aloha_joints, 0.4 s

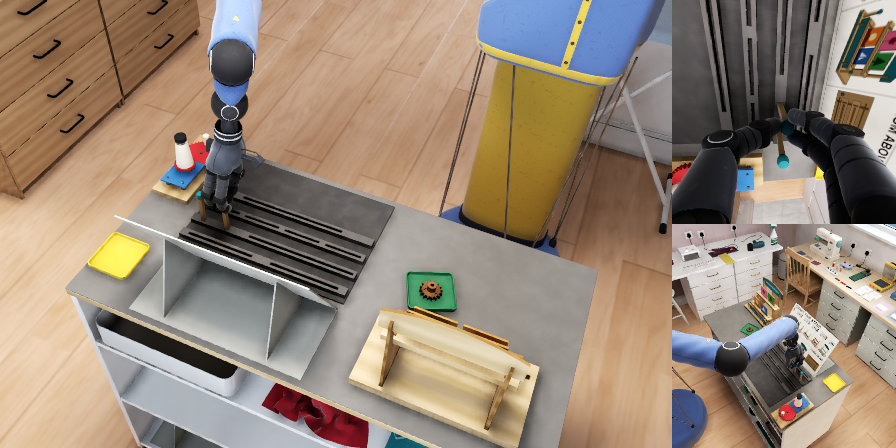R joints 104 56 -122 89 -64 0 121, 831 -547 965, 14 -6 -99, 99 4 14, 7, tips 0 -15 176, 15 14 178, -15 15 178. Torso joints 803. Base. Camera 1704 129 2095, -61 -27 -74, -44 90 3
[1.807, 0.971, -2.132, 1.546, -1.124, 0.005, 2.105, 0.05, 0.000, -0.015, 0.176, 0.015, 0.014, 0.178, -0.015, 0.015, 0.178, 0.803, 0.000, 0.000, 0.000]

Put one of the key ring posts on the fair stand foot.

[1.857, 0.960, -2.133, 1.567, -1.164, 0.026, 2.132, 0.00, 0.000, -0.008, 0.174, 0.015, 0.009, 0.176, -0.015, 0.008, 0.176, 0.801, 0.000, 0.000, 0.000]
